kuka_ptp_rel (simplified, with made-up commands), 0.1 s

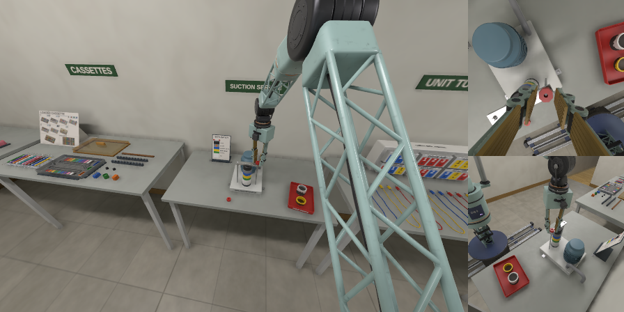R joints -14 43 89 0 48 48, 858 202 245, 0 0 -100, -57 -82 0, 38. Torso joints 148. Camera 67 224 834, 80 13 -58, 16 -99 0

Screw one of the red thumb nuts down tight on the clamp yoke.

PTP_REL {A1 0.00, A2 0.00, A3 0.00, A4 0.00, A5 0.00, A6 -8.92}
